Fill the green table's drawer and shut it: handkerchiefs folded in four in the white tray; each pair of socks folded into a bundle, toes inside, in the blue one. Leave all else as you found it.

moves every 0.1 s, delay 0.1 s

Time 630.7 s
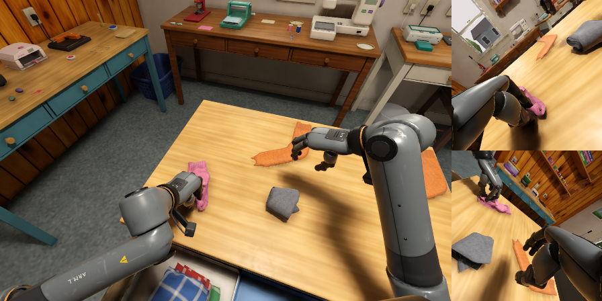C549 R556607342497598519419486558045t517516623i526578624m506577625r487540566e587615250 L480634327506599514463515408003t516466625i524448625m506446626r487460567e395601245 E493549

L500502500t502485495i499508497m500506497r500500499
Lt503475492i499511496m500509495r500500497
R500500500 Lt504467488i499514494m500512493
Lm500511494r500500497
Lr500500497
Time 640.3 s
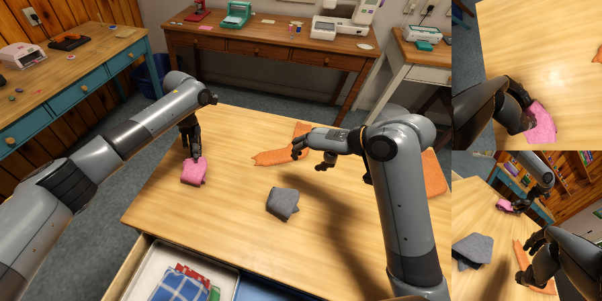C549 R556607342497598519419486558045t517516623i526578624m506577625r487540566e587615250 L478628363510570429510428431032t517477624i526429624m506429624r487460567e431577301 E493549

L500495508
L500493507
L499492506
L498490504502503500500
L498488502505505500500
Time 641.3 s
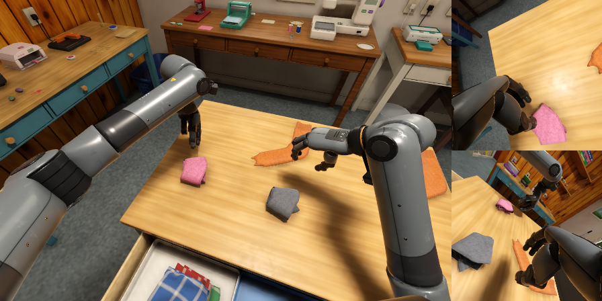C549 R556607342497598519419486558045t517516623i526578624m506577625r487540566e587615250 L477619368500579439500439421031t517477624i526429624m506430625r487460567e426574301 E493549

L499494497508513498500
L500494495509514497500
L499495494509514497500
L498495494508514497500
L498496493508513497500
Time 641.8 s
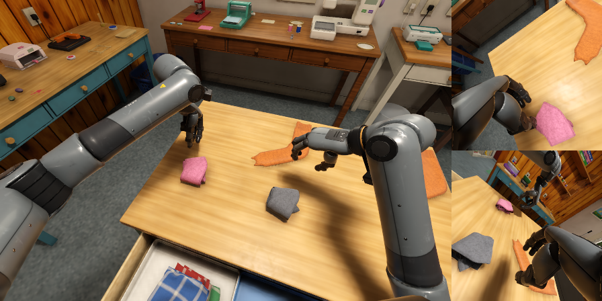C549 R556607342497598519419486558045t517516623i526578624m506577625r487540566e587615250 L476616367491589455476454415031t517477624i526429624m506430625r487460567e418576297 E493549

L498496492508513497500
L498497490508513497500e481502488
L498497490508513497500
L498498490507512497500
L498499490507511498500
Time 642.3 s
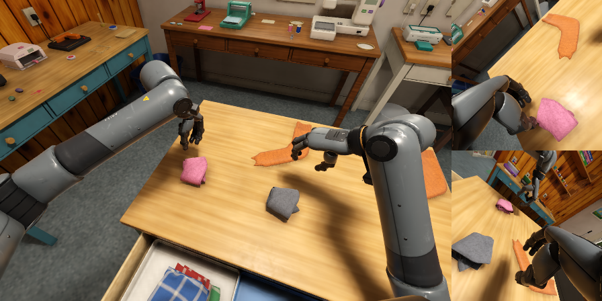C549 R556608342497598519419486558045t517516623i526578624m506577625r487540566e587616250 L475614363487595472453469417031t517477624i526429624m506430625r487460567e408578290 E493549

L498499490506510498500
L498499491505509498500
L499500492504507498500
L499500495502504499500
hold
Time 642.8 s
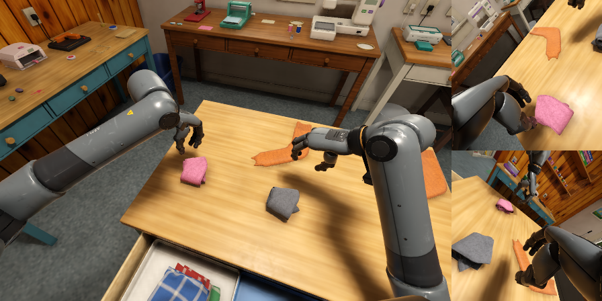C549 R556608342497598519419486558045t517516623i526578624m506577625r487540566e587616250 L474614358487598484439479423031t517477624i526429624m506430625r487460567e403580285 E493549

L500500500500500500500
hold
Li500500501
Lt500503501i500495502m500498501r500500501
Lt499514502i501486503m500489502r500501513
Lt500527500i503473500m500477502r500487540
Lt500531497i503472497m500471500r497456552
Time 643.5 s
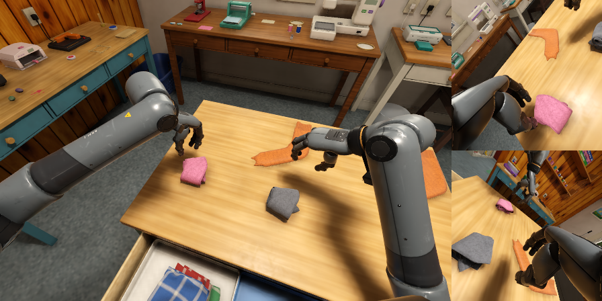C549 R556608342497598519419486558045t517516623i526578624m506577625r487540566e587616250 L474614358487598484439479423047t516485625i527420627m506424626r487461575e403580285 E493549

Lt501523497i502481497m500477499r495439540
Lt500512497i501490497m500484497r496450515
Lm500492498r497472500
Lr499487498
Lm500499500
